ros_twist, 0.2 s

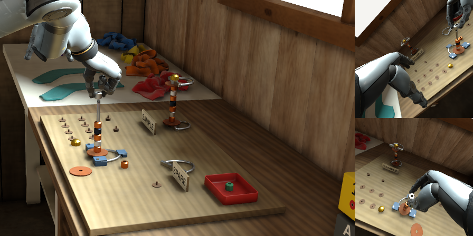R 518 47 200, -5 34 -94, 99 -7 -8, 6, tips 17 30 123, 25 60 125, 6 45 64, -14 43 56. L 441 301 240, -1 0 -100, -99 16 1, 96, tips 17 13 122, 29 -106 123, 6 -107 125, -18 -107 121. Base. Camera 116 -1359 630, 39 87 -32, 92 -39 7

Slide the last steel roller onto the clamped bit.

right_twist: {linear: {x: 0.003, y: 0.004, z: -0.008}, angular: {x: 0.00, y: 0.00, z: 0.00}}
right_gripper: {position: 0.000}
right_thumb: {thumb_x: 0.000, thumb_y: 0.000, thumb_z: 0.000}
right_index: {index_x: 0.000, index_y: 0.000, index_z: 0.000}
right_middle: {middle_x: 0.000, middle_y: 0.000, middle_z: 0.000}
right_ring: {ring_x: 0.000, ring_y: 0.000, ring_z: 0.000}
left_twist: {linear: {x: 0.000, y: 0.000, z: 0.000}, angular: {x: 0.00, y: 0.00, z: 0.00}}
left_gripper: {position: 0.096}
left_thumb: {thumb_x: 0.000, thumb_y: 0.000, thumb_z: 0.000}
left_index: {index_x: 0.000, index_y: 0.000, index_z: 0.000}
left_middle: {middle_x: 0.000, middle_y: 0.000, middle_z: 0.000}
left_ring: {ring_x: 0.000, ring_y: 0.000, ring_z: 0.000}
cmd_vel: {linear: {x: 0.000, y: 0.000}, angular: {z: 0.00}}
